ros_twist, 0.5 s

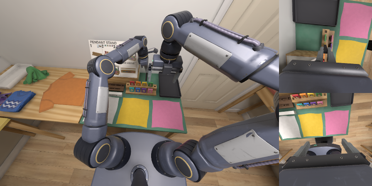R 370 -75 421, 0 0 -100, 0 -100 0, 110. L 621 -3 255, -1 -25 -97, -100 0 1, 13. Base. Head 5 55. Camera 45 6 759, 57 5 -82, 9 -100 0

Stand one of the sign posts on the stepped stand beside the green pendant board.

right_twist: {linear: {x: 0.000, y: -0.002, z: 0.000}, angular: {x: 0.00, y: 0.00, z: 0.00}}
right_gripper: {position: 0.110}
left_twist: {linear: {x: -0.002, y: -0.153, z: -0.038}, angular: {x: 0.00, y: 0.00, z: 0.00}}
left_gripper: {position: 0.000}
cmd_vel: {linear: {x: 0.000, y: 0.000}, angular: {z: 0.000}}
head: {pan: 0.00, tilt: 0.00}
